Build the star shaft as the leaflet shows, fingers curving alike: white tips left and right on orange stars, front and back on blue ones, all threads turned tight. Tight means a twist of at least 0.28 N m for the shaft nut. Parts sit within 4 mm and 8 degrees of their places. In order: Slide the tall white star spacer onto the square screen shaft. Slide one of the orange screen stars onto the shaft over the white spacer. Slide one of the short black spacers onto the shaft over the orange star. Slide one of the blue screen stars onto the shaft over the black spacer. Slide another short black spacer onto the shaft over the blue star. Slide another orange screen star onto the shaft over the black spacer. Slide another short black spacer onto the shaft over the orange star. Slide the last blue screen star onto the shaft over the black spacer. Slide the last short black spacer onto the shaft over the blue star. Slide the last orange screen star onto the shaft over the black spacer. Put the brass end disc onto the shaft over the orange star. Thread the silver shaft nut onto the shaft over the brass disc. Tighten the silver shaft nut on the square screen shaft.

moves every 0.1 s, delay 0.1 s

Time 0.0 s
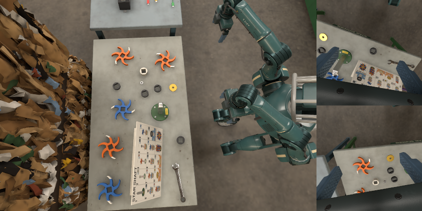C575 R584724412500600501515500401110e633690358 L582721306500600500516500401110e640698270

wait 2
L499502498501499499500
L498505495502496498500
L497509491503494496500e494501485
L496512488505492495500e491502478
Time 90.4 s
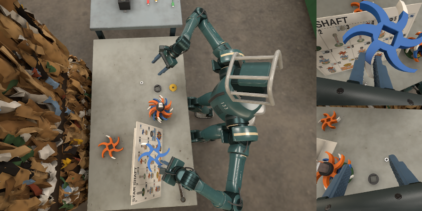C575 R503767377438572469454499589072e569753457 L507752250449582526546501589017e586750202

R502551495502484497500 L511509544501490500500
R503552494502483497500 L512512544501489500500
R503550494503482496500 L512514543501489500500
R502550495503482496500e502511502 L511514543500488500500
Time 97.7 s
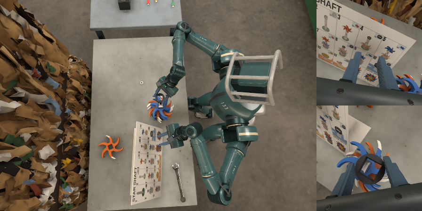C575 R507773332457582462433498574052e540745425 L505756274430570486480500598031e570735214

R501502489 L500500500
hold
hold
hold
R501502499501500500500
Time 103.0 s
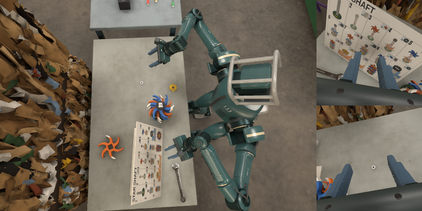C575 R492757382429570492487498599066e552749448 L520756253434570473462500592031e599734205

B496502575
B496502577
B496502578
B496501578
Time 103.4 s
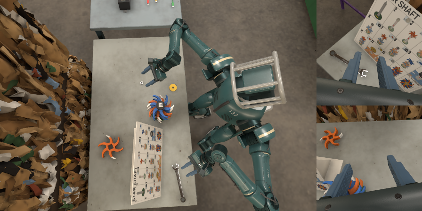C575 R486757354432570478468498595066e535749434 L539756234441570460445500583031e623734203

B497501574
B497501569
B497502563
B497502556
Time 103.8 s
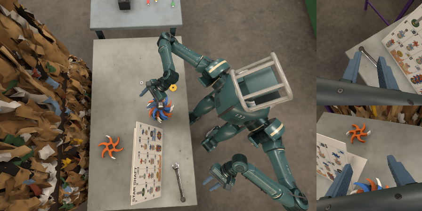C575 R486757323439570464447498585066e516749411 L565756217451570448427500569031e654734206

B497501547
B498500537
R500500501499500500500 B499500526
Re502497503 B500501515
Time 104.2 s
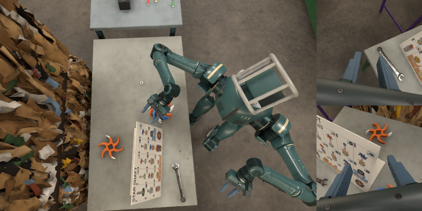C575 R491756303445570455435498576066e507749395 L584756210459570442418500557031e673734212

hold
hold
R499501500
hold
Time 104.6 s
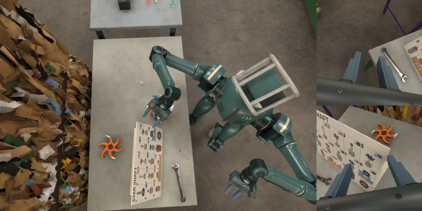C575 R492757300446570453434499575066e506749392 L587756209461570441417500555031e676734213

hold
hold
R498498512500499500469
R495497524500498500500
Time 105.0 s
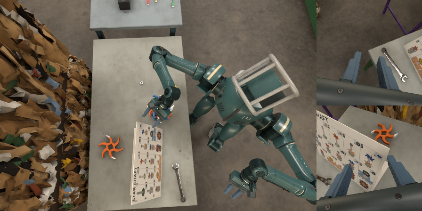C575 R492757300446570453433499574066e506749392 L587756209461570441416500555031e676734213

R487502534500496500500
R478511537500495500500
R470523529500494500500
R466533517500493500500
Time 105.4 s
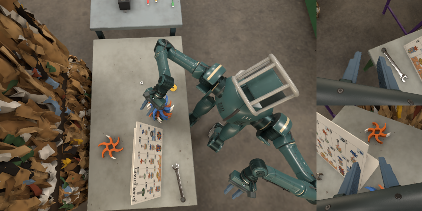C575 R485759314449570450429499570035e513754407 L587756209461570441417500555031e676734213

R465539506500493499500
R466540500500494500500
R467540495500493500500
R468541490500493500500
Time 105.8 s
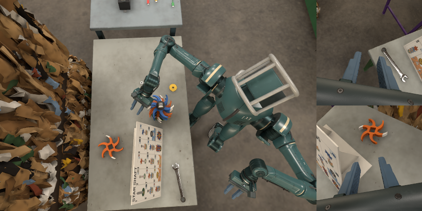C575 R468778317456571444421499561035e519759415 L587756209461570441416500555031e676734213

R469541485500493500500
R470540483500493500500
R471540480500493500500
R472539477500493500500
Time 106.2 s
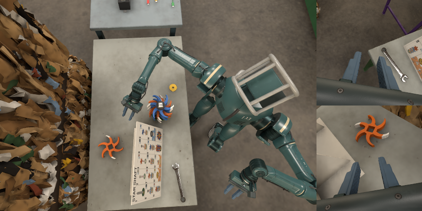C575 R457794312462571441415499553035e515759410 L587756209461570440416500555031e676734213

R473538473500493500500e481504468
R475537470500493500500e480505462
R477535466500493500500
R479532463500494500500
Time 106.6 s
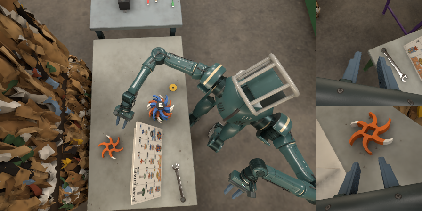C575 R445810301469571437410499544035e507761397 L587756209461570440416500555031e676734213

R484526461500495500500
R489519461500495500500
R495511467500496500500
R499505474
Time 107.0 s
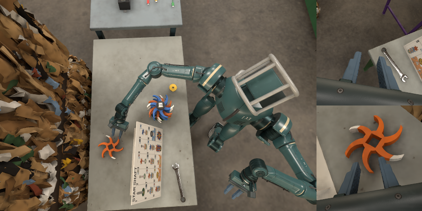C575 R437821284474571435407499536035e501768375 L587756209461570440416500555031e676734213

R501501486
R501500494
hold
hold
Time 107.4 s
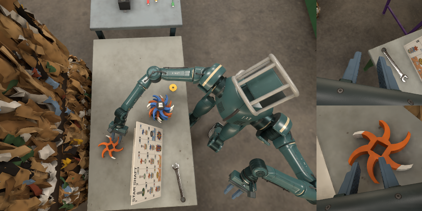C575 R437821280474571435407499536035e501769372 L587756209461570440416500555031e676734213

R501504500505500499500
R502509501510501497500
R501510500511502496500
R500510500509502497500
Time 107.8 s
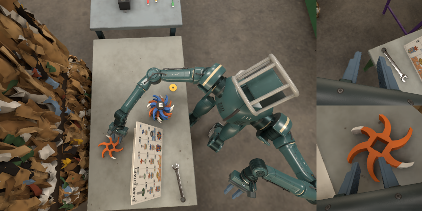C575 R438824280476578442407499537035e500768369 L587756209461570440416500555031e676734213

R500515500505501498500
R500520501502500499500
R500518500
R500511500
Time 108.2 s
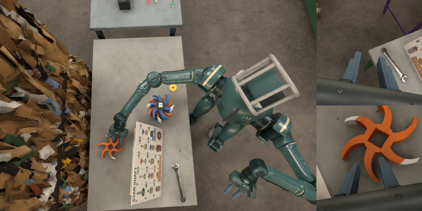C575 R438831280478582447407499538035e500770363 L587756209461570440416500555031e676734213

hold
R500501500
R500500500500500500465
hold
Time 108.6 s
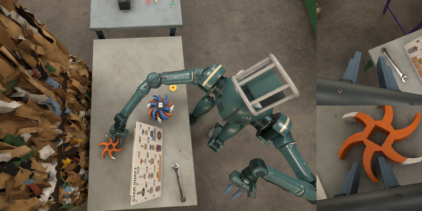C575 R438832280477582447407499538035e500771363 L587756209461570440416500555031e676734213

hold
hold
hold
hold
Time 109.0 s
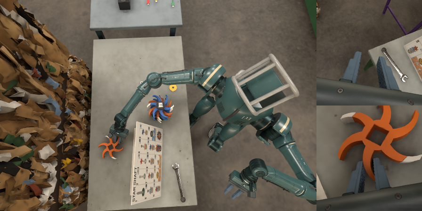C575 R438832281478582447407499538017e500771363 L587756209461570440416500555031e676734213

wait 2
R497489502
R494476505
R490462509500498500500
R488454512500497500500
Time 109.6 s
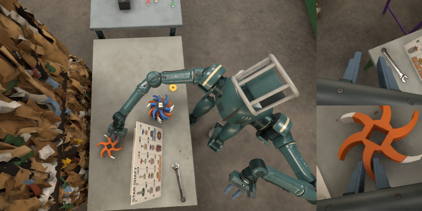C575 R436826282478582448407499537017e500769364 L587756209461570440416500555031e676734213

R489449512499497501500
R493449509499497501500
R498448506500496500500
R502448503500495500500e500476498
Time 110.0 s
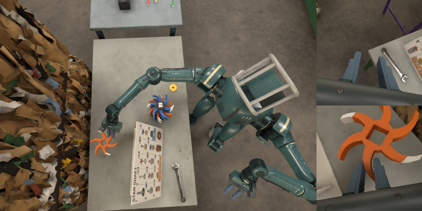C575 R432801287481582447405499532017e500759366 L587756209461570440416500555031e676734213

R506448500500495500500
R510448498500496500500
R515450496500495500500
R519452494499495501500
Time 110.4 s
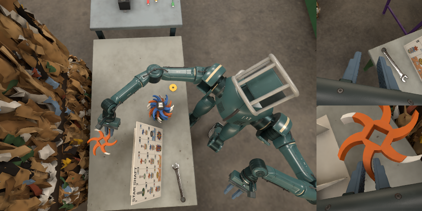C575 R436779287485583446403499525017e500749365 L587756209461570440416500555031e676734213

R525455492499494500500
R531458490500494500500
R536464488500494500500
R540469487500493500500
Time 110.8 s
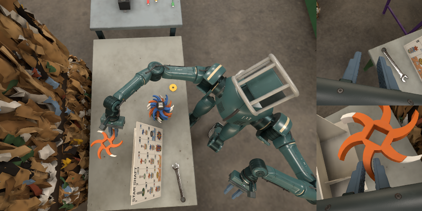C575 R449761282489582445401498517017e502742365 L587756209461570440416500555031e676734213

R544476486499493500500
R548481485499492500500
R550487486500492500500
R551491487500492499500e502494504
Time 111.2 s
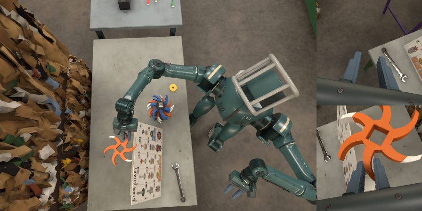C575 R466753276494582443400498507017e502740367 L587756209461570440416500555031e676734213

R551496487500492499500e502495504
R551499488499492500500
R551503489499493500500
R552504490500493500500
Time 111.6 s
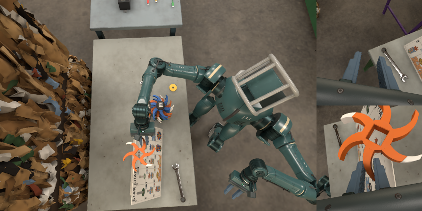C575 R492752269502582443400498495017e503738368 L587756209461570440416500555031e676734213

R552505491500493499500
R552506492500493499500
R553506494500493500500
R552505495500494500500e502493493
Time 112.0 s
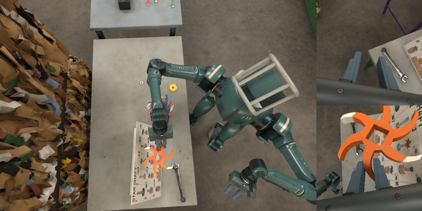C575 R511755266507583444401499486017e503738366 L587756209461570440416500555031e676734213

R548503497499496500500e503492494
R543502499e503492493
R533501500500499500500e502494493
R523499500e502495494
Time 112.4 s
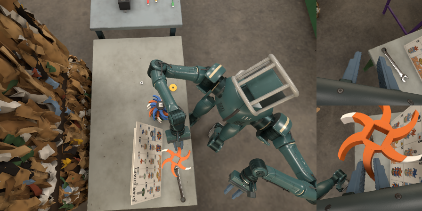C575 R533756264510582444402498481017e504734362 L587756209461570440416500555031e676734213

R512500500e501497498
R504500500
hold
hold
B500500499
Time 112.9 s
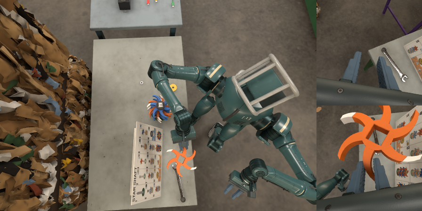C575 R536756264510583444402499480017e504733361 L587756209461570440416500555031e676734213

B500500494
R500499500499500500500 B501500484
B502499472
B503499460
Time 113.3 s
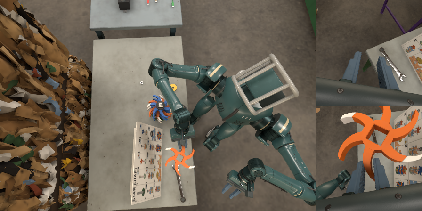C575 R533756268507582444401499485017e505733367 L581756210458570442419500559031e670734210

B503498451
B503498442
B503498435
B504498428
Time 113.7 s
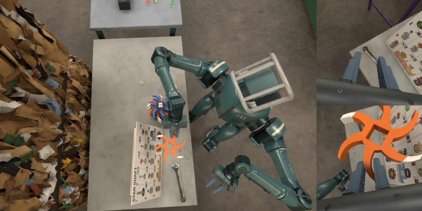C575 R523756282499582443400499499017e509733381 L563756218450570449428500570031e654734206

B505498424
B505498422
B504497422
B504497423
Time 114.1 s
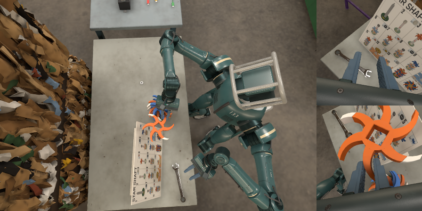C575 R511756310485582445403499525017e525733412 L533756237439570463449500586031e615734203

B504498426
B504498431
B504498438
B503498447
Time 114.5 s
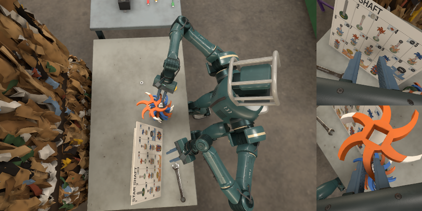C575 R507756332475582449410499543017e538733427 L515756257433570475466500594031e592734206

B503499456
B502499466
B501500477
B500500489
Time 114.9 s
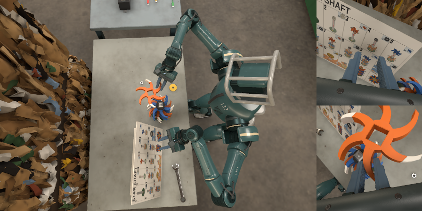C575 R507756346469582452416499554017e550733438 L505756271431570484478500597031e574734212

hold
hold
hold
hold
R503492499
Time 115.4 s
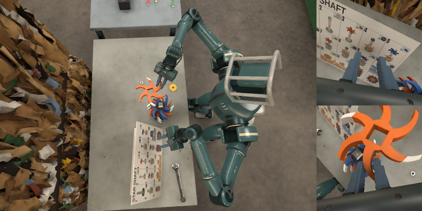C575 R507756347468582453416499554017e552733439 L505756272430570485479500598031e572734213

R507489496500501500500
R514502492500504500500
R521521488500508500500
R524530486499510500500
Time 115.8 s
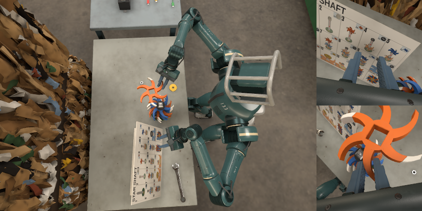C575 R510755345467582454418499557017e553731438 L505756272430570485479500598031e571734213

R523531485499510500500
R522529486500509500500
R520524488500508500500
R517517491500506500500
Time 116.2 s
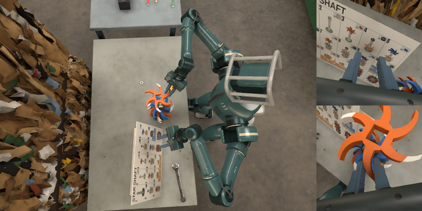C575 R521769338460582460428499569017e550730435 L505756272431570485479500598031e571734213

R513511493499503500500
R507505496
R502502499500501500500
R500500500
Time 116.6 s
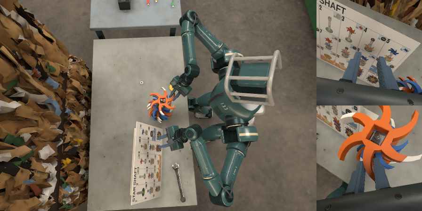C575 R525774336458582461431500572017e549729432 L505756272430570485479500598031e571734213

R500499500
hold
hold
R497501497
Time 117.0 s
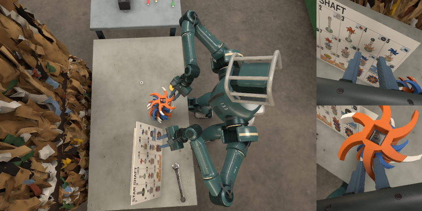C575 R525774336458582461432500573017e549729432 L505756272430570485479500598031e571734213

R494502495e498498495
R493506495e497500495
R494509496e496503496
R496513497e496504499
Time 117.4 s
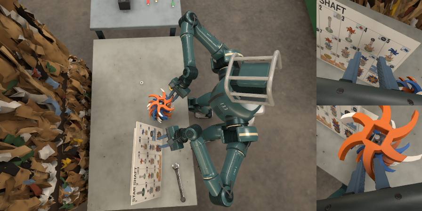C575 R523776334458582461432500573017e547729430 L505756272430570485479500598031e571734213

R498513498
R500513500
R501512501500499500500
R500510500
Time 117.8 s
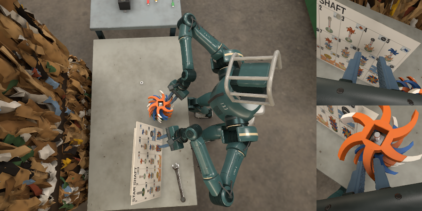C575 R522781333458582461431500573017e546731430 L505756272430570485479500598031e571734213

R500508500
R500507500
R500505500500500500514
hold
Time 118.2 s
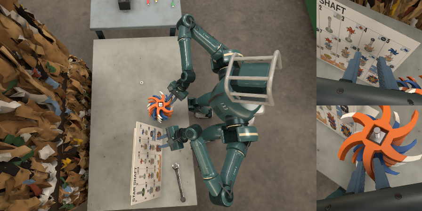C575 R522785333459582461431500572021e545733430 L505756272430570485479500598031e571734213

hold
hold
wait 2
R505490505
R510481511
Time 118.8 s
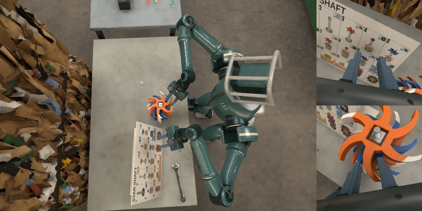C575 R522785333459582461431500572031e545733430 L505756272430570485479500598031e571734213

R515480521501497499500
R518487529503494497500
R514508532506491495500
R508530532508488494540e514521526
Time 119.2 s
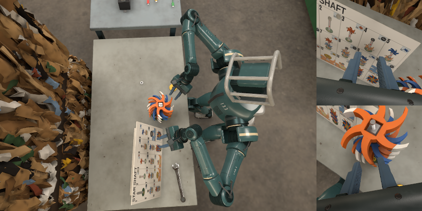C575 R528778342462584461428500569031e552732438 L505756272430570485479500598031e571734213

R504542530508486493540e512523521
R503543528509486494540
R503543526510486495533
R502544525510486495500
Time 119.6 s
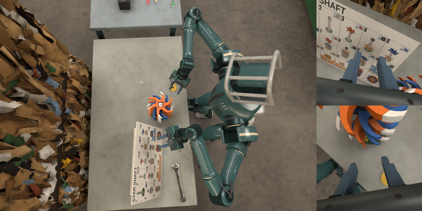C575 R531793355477591465416500554050e558742448 L505756272430570485479500598031e571734213

R502544525510486495500
R502544525510486496500
R502541524509488497500e502511504
R502536523507490498500
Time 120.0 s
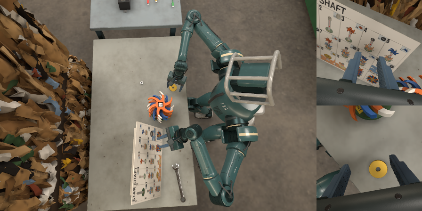C575 R533815367492597477405500533074e559751451 L505756272430570485479500598031e571734213

R502527518505493499500
R502519513504495500500
R501510507
hold
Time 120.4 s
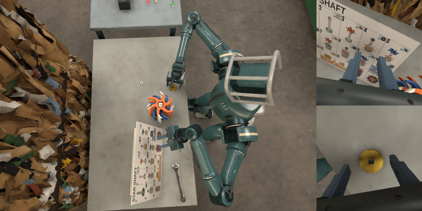C575 R534825373495598483403500523074e560754452 L505756272430570485479500598031e571734213

hold
R500499500
R500501500
R500509500500500499500
R499517499
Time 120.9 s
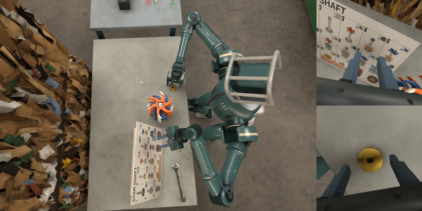C575 R534827374496598483403500523074e560755452 L505756272430570485479500598031e571734213

R499518499
R500514500
R500510501
R500506500
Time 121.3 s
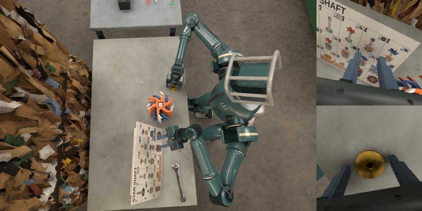C575 R534834374496598483403500523074e559758451 L505756272430570485479500598031e571734213

hold
hold
hold
R500502500500499500460
R500502500500499499460
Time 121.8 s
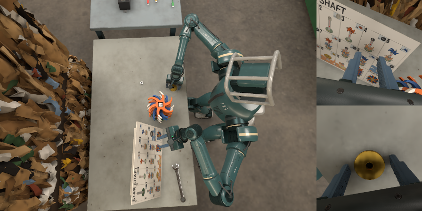C575 R534834374496599483403500523074e559758451 L505756272430570485479500598031e571734213

R500502500500500499460
R501502500500500500460
R503502499500500500460
R502502500500500499490
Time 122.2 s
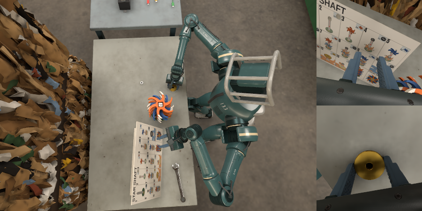C575 R534834374496599484403500523054e558758451 L505756272430570485479500598031e571734213

R501502500500500499490
R500502500500500500490
hold
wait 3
R501490500
